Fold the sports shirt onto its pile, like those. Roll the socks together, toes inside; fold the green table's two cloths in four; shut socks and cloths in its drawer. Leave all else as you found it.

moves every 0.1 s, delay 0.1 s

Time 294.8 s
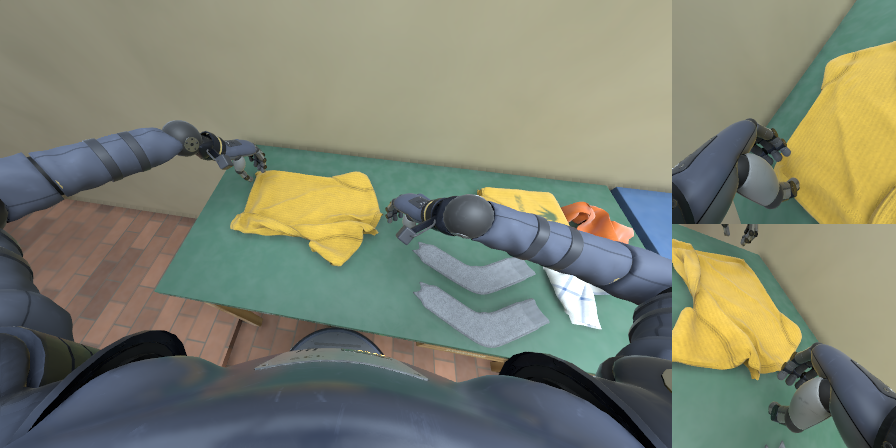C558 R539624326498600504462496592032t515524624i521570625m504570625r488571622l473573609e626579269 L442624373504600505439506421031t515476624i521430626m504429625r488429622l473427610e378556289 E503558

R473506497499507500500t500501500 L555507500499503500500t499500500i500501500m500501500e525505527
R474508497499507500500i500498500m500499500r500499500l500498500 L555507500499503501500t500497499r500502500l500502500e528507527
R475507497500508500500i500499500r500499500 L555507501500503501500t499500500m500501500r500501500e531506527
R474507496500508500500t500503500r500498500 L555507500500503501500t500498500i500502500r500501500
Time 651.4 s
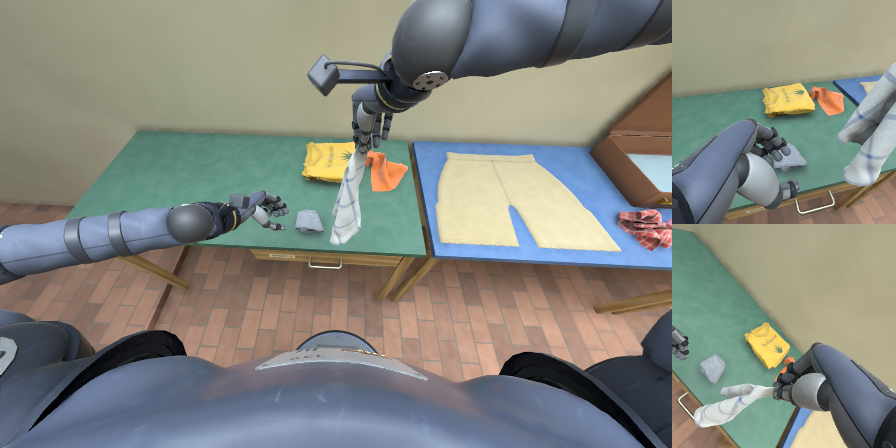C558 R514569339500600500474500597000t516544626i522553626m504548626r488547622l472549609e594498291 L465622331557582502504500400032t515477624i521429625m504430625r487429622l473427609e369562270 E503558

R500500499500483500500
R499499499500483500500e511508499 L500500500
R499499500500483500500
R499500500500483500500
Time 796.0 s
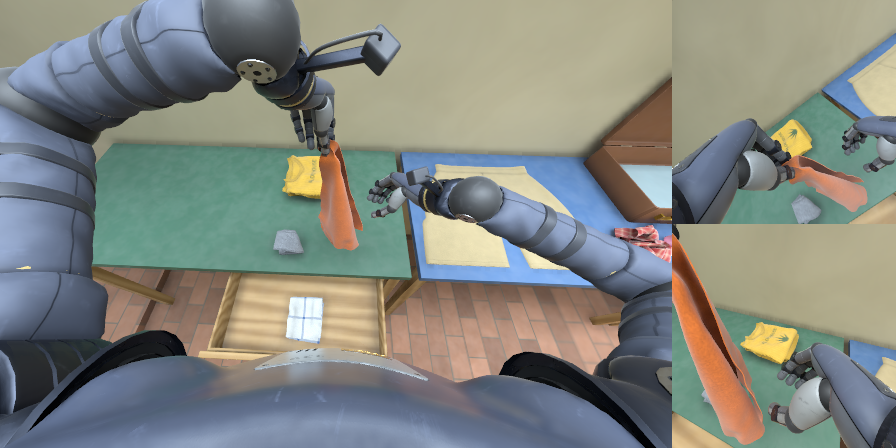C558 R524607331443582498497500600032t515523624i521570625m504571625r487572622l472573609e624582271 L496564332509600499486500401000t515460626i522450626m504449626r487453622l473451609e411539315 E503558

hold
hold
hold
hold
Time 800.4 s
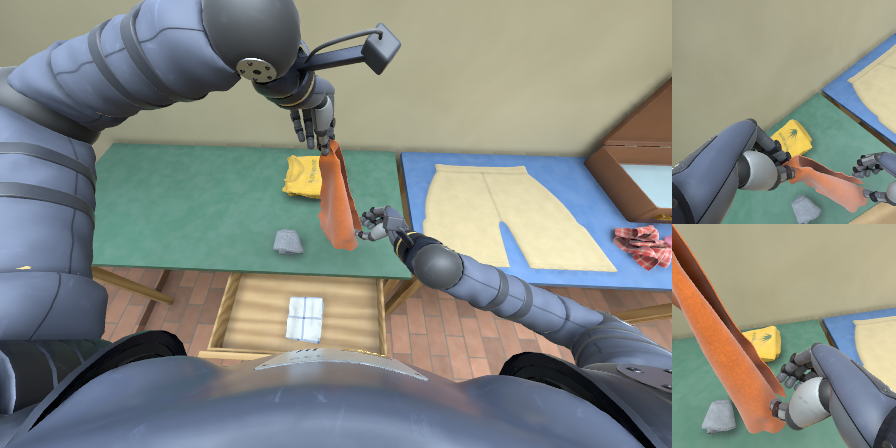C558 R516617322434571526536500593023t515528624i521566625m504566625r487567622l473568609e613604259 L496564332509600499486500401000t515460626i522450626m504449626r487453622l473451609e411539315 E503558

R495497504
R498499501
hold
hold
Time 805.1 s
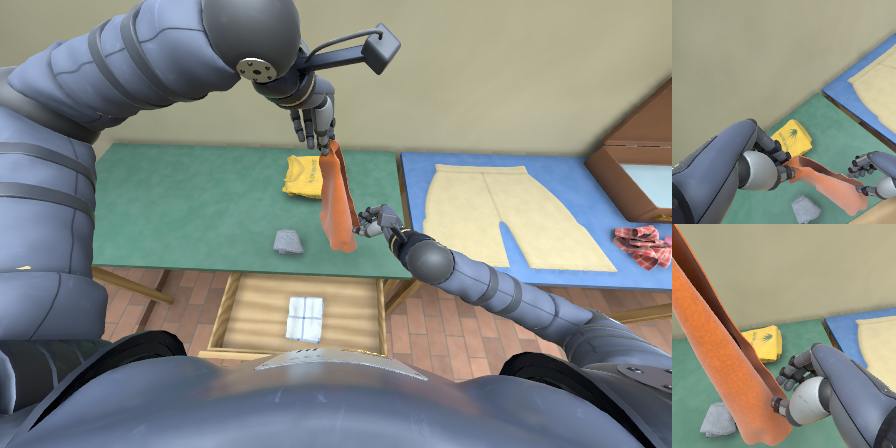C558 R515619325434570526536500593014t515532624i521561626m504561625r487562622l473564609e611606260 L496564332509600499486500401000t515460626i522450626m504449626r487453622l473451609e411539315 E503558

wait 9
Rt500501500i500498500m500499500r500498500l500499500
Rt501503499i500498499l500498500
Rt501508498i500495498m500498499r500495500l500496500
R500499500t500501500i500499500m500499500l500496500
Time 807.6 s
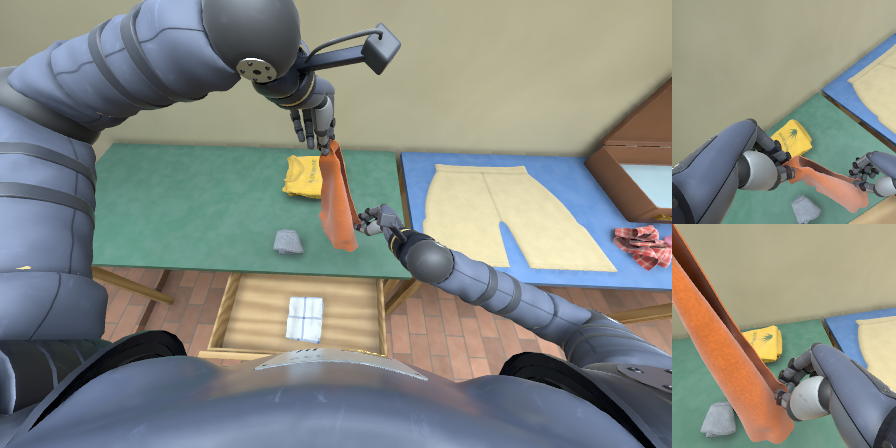C558 R515619325434570526536500593000t515543622i521555625m504555624r488552622l472554609e611606260 L496564332509600499486500401000t515460626i522450626m504449626r487453622l473451609e411539315 E503558

hold
hold
hold
hold
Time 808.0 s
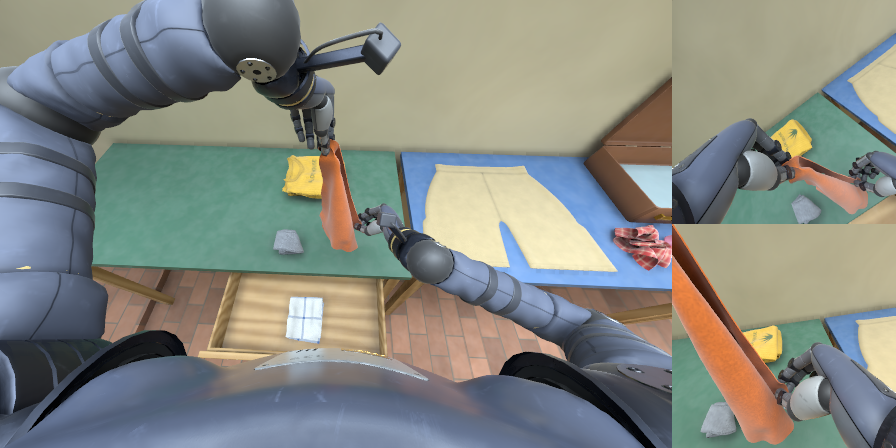C558 R515619325434570526536500593000t514543622i521555625m504555624r488551622l472553609e611606260 L496564332509600499486500401000t515460626i522450626m504449626r487453622l473451609e411539315 E503558

hold
Rm500498499
hold
hold
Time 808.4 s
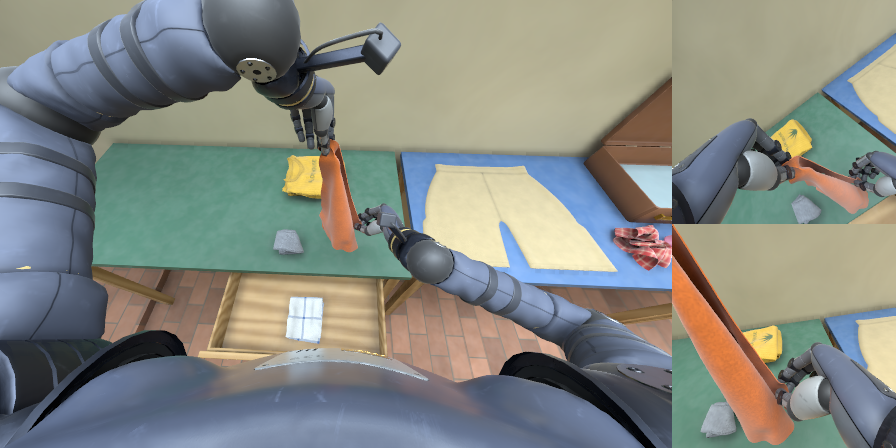C558 R515619325434570526536500593000t514544622i521555625m504555624r488551622l472553609e611606260 L496564332509600499486500401000t515460626i522450626m504449626r487453622l473451609e411539315 E503558

R505497501499497498500 L499502500500501500500
R512492502499493494500 L497506499500502501500
R517489503499491491500 L496510499500503501500
R518488502498491491500 L495511499500503501500
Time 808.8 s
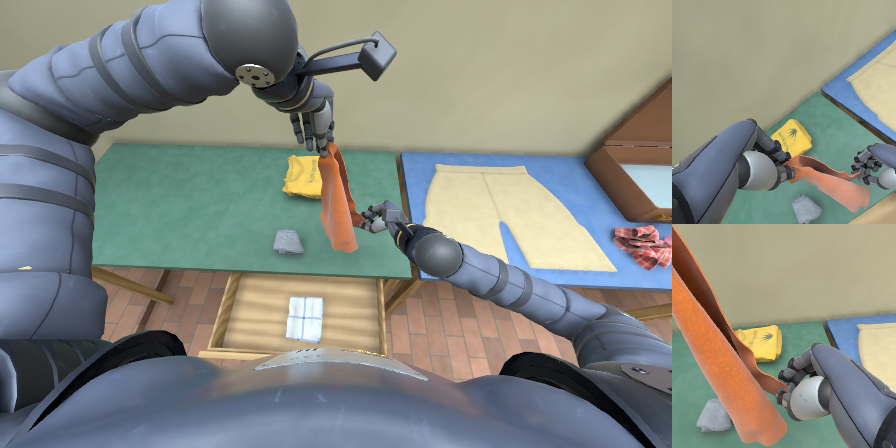C558 R519617325437574521530499595000t514544622i521555625m504555624r488551622l472553609e614603261 L495566332508600499484500401000t515460626i522450626m504449626r487453622l473451609e410540315 E503558

R518488502498490491500e520470509 L495511499500503501500
R517488502498490491500e519469508 L495510499500503501500
R517489502498490491500 L495510499501504501500
R517489502498490491500 L495510499
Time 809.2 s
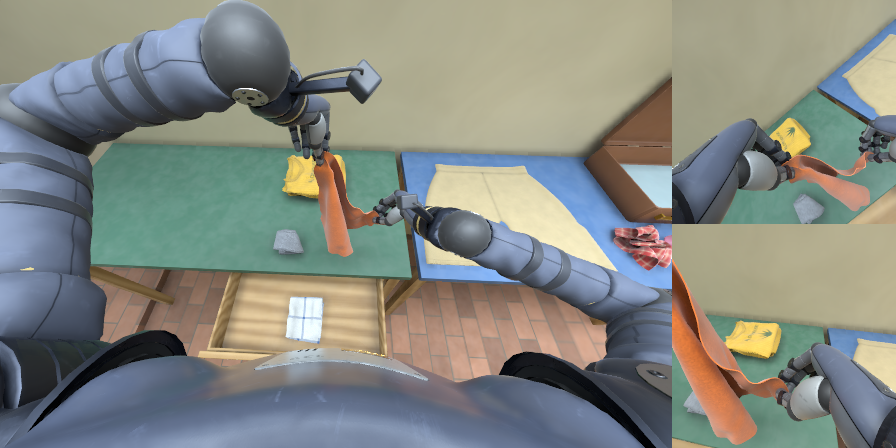C558 R526612326445583510516498599000t514544622i521555625m504555624r488551622l472553609e622590265 L493570331506600499479500402000t515460626i522450626m504449626r487453622l473451609e407543314 E503558

R518489502498490490500 L495511499500503500500
R518489502498490490500 L496510499500504501500
R515488502499491490500 L496511499500504501500
R512486502501491489500 L497513499500504501500
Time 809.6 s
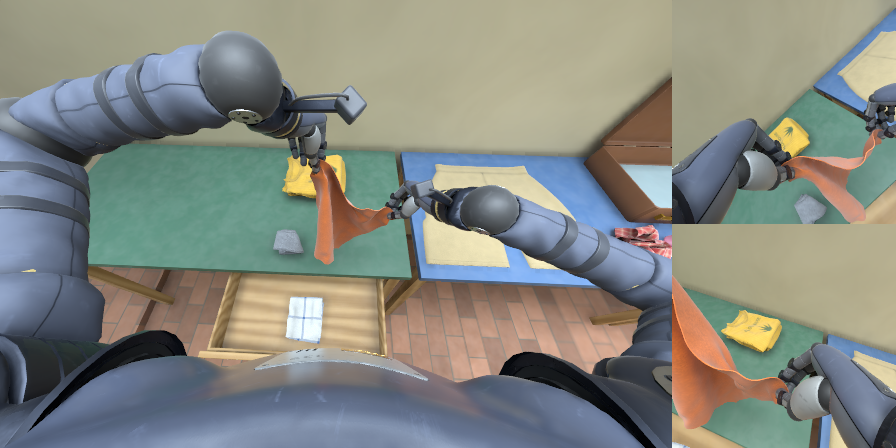C558 R534608326457590501501500600000t514544622i521555625m504555624r488551622l472553609e627580266 L491575331505600499474500403000t514460626i522450626m504449626r487453622l473451609e404546312 E503558

R510484501502491489500 L497515499500504501500
R509484500502491489500 L497516499501505501500
R508484500502491488500 L498515498501505501500
R509484500502491488500 L498515498501505502500
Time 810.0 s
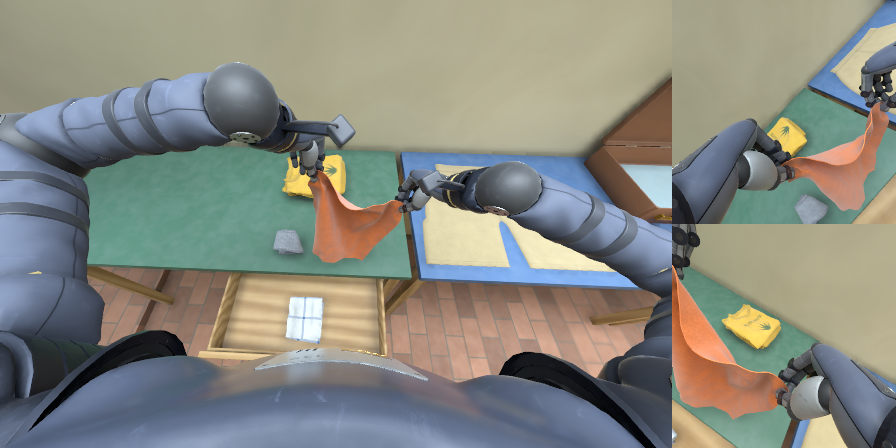C558 R539602326472596499488498599000t514544622i521555625m504555624r488551622l472553609e628574269 L490581331504600499468501405000t514460626i522450626m504449626r487453622l473451609e401550310 E503558

R509485500502492488500 L497515499500504502500
R509485500502492488500 L497515499500504501500
R508485500501491488500 L498515498500505501500
R509484500501491489500 L498515498501505501500
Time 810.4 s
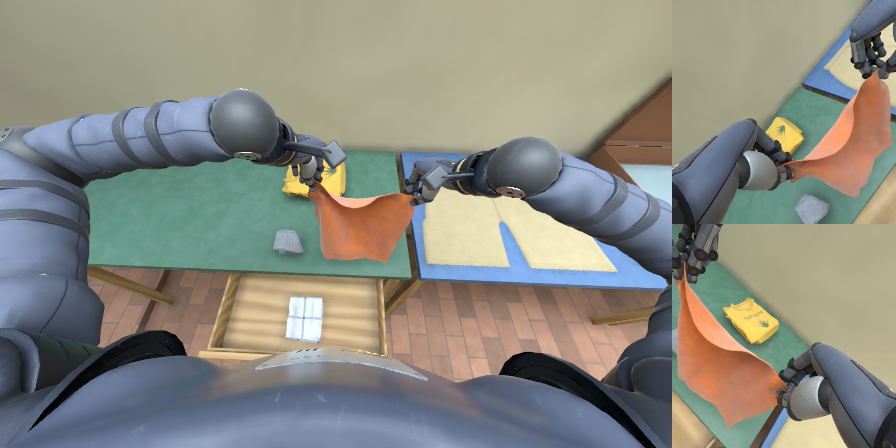C558 R544595327490599499475498597000t514544622i521555625m504555624r488551622l472553609e628569273 L489588330501600499462500408000t514460626i522450626m504449626r487453622l473451609e399554309 E503558

R507488500501494492500 L498511499501503501500
R504495500501497496500
L500500500500501500500
R500500500
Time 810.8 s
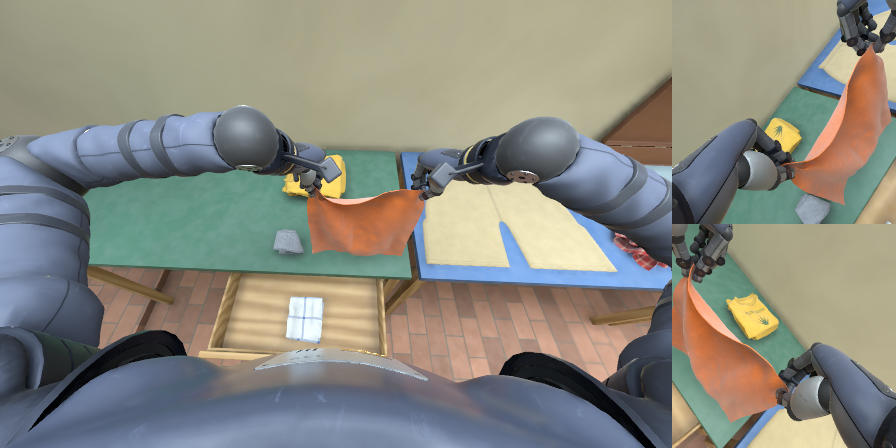C558 R546592327500600500467500595000t514544622i521555625m504555624r488551622l472553609e628566275 L489591330500600500458500409000t514460626i522450626m504449626r487453622l473451609e398556308 E503558

L500500500
hold
hold
hold
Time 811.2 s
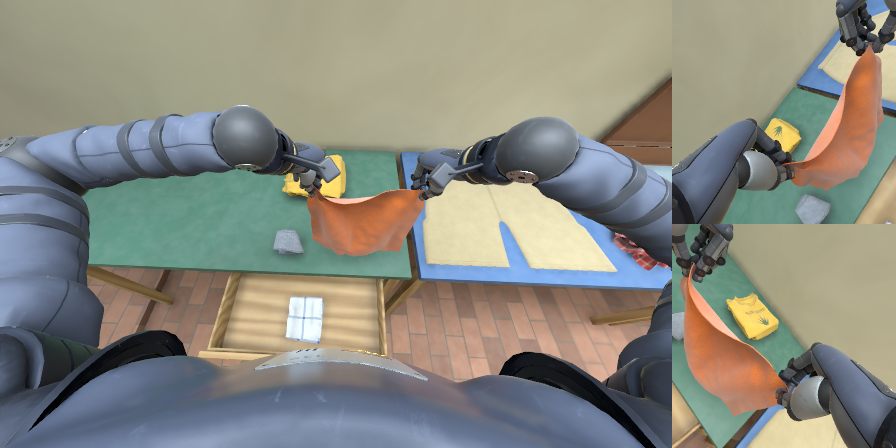C558 R546592327499600500468500595000t514544622i521555625m504555624r488551622l472553609e627566275 L488592330500600500457500410000t514460626i522450626m504449626r487453622l473451609e397556307 E503558

hold
hold
hold
hold
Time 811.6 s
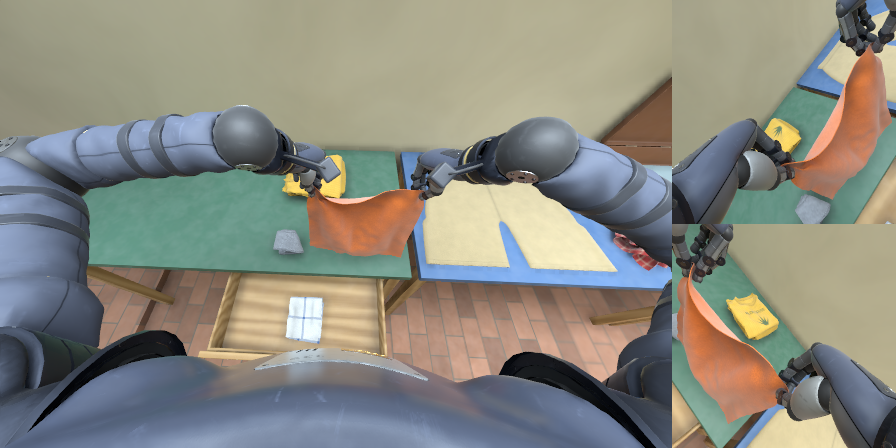C558 R546592327499600500468500595000t514544622i521555625m504555624r488551622l472553609e627566275 L488592330500600500457500410000t514460626i522450626m504449626r487453622l473451609e397556308 E503558

hold
hold
hold
hold
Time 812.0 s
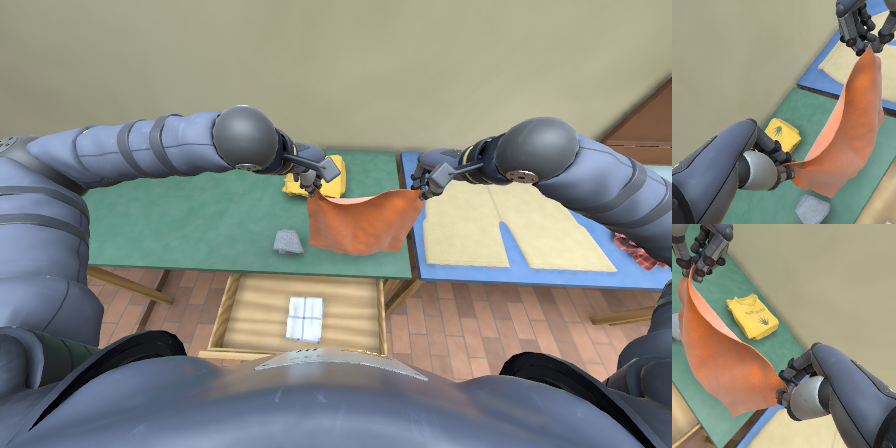C558 R546592327499600500468500595000t514544622i521555625m504555624r488551622l472553609e627566275 L489591330500600500457500410000t514460626i522450626m504449626r487453622l473451609e397556308 E503558

hold
hold
hold
hold
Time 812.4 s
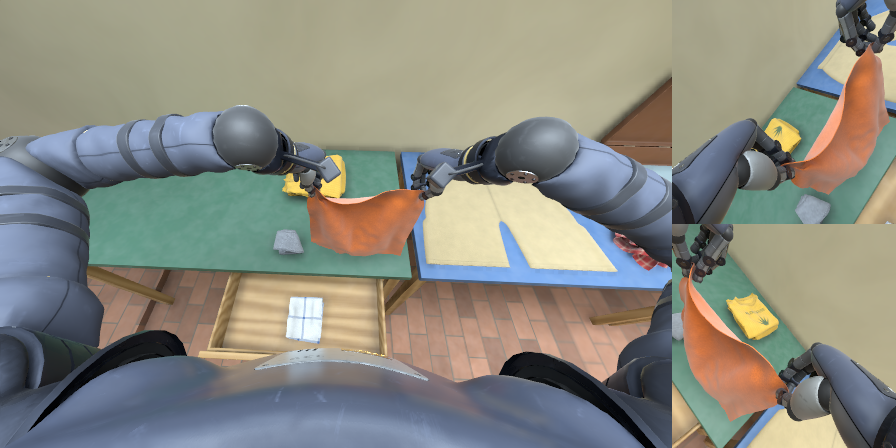C558 R546592327499600500468500595000t514544622i521555625m504555624r488551622l472553609e627566275 L489591330500600500457500410000t514460626i522450626m504449626r487453622l473451609e397556307 E503558

hold
hold
hold
hold
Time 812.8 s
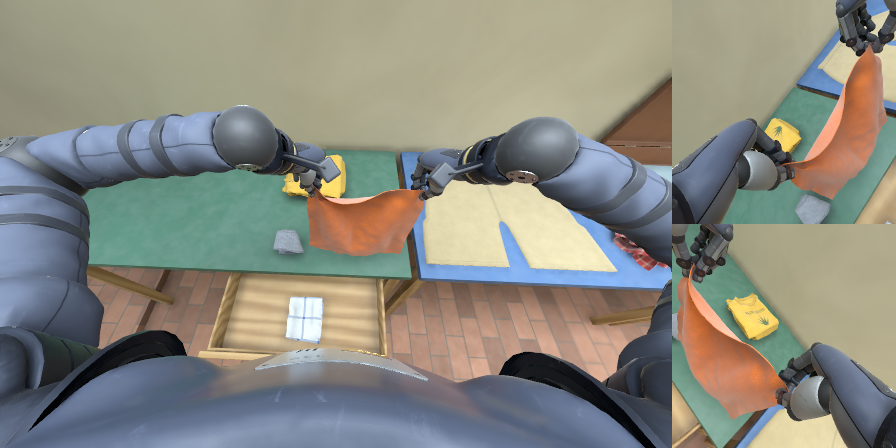C558 R546592327499600500468500595000t514544622i521555625m504555624r488551622l472553609e627566275 L488591330500600500457500410000t514460626i522450626m504449626r487453622l473451609e397556308 E503558

hold
hold
hold
hold
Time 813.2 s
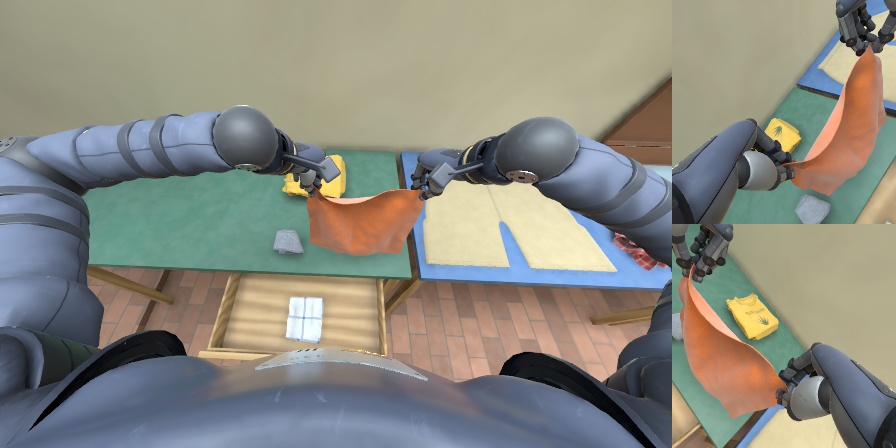C558 R546592327499600500468500595000t514544622i521555625m504555624r488551622l472553609e627566275 L488591330500600500457500410000t514460626i522450626m504449626r487453622l473451609e397556308 E503558

hold
hold
hold
hold
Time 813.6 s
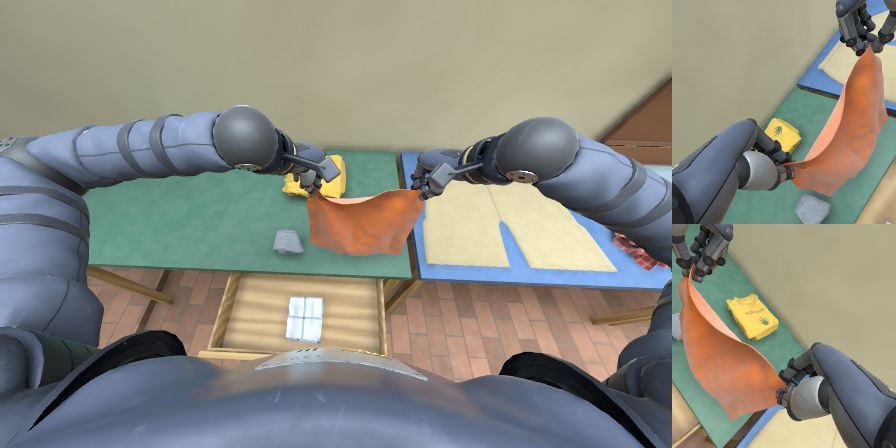C558 R546592327499600500468500595000t514544622i521555625m504555624r488551622l472553609e627566275 L488591330500600500457500410000t514460626i522450626m504449626r487453622l473451609e397556308 E503558

hold
hold
hold
R500498500 L500503500e500498500
R501495500500499500500 L499506500500501500500
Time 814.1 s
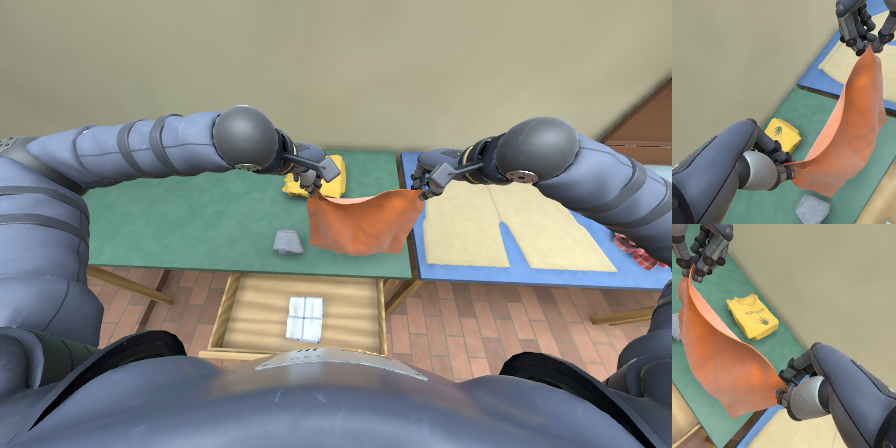C558 R546592327499600500468500595000t514544622i521555625m504555624r488551622l472553609e627566275 L489592330500600500457500410000t514460626i522450626m504449626r487453622l473451609e397556308 E503558

R501494500500498500500 L498507500500502500500
R501494500 L498507499
R501494499500499500500 L499507499500501500500
R502494499500499500500 L499506500500501500500
